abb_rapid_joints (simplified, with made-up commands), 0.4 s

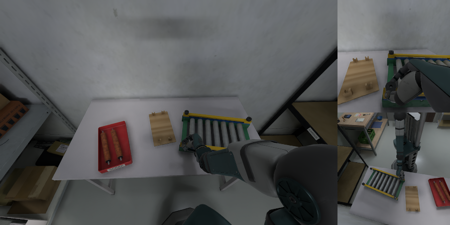R joints -58 21 139 -31 52, 289 430 100, -20 58 -79, 95 32 0, 12, tips 14 28 123, 16 66 126, 6 45 62. Torso joints 543. Base. Head 48 49. Camera -8 231 742, 44 49 -75, 74 -67 0
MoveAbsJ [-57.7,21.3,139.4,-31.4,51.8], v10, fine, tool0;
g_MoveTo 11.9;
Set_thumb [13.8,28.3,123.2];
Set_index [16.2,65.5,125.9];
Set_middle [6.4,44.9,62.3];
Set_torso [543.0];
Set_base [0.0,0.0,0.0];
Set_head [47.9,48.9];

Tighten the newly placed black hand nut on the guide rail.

MoveAbsJ [-57.4,21.3,139.5,-31.4,52.0], v10, fine, tool0;
g_MoveTo 26.2;
Set_thumb [14.6,16.4,123.4];
Set_index [16.3,76.3,125.1];
Set_middle [6.4,43.9,67.4];
Set_base [0.1,0.0,0.0];
